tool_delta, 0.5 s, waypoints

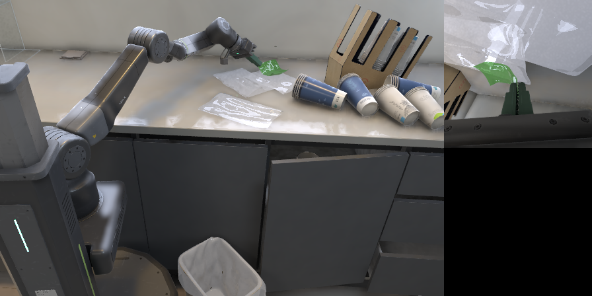R 155 585 1471, 73 66 19, -56 41 72, 1. Camera 1422, 0 57 82, 100 -1 0

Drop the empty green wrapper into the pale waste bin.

R455414392500500500499
